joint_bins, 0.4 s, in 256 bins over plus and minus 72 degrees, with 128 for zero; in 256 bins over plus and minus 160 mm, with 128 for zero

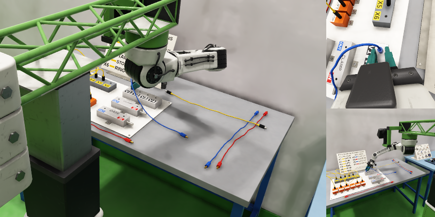R joints 24 84 -111 103 115 -34 -51, 756 313 916, -24 67 -70, 94 33 0, 26. Torso joints 471. Base. Camera -636 -584 1813, 76 39 -53, 50 -86 8

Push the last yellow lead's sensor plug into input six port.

129 128 129 129 128 127 128 69 128 128 128 128
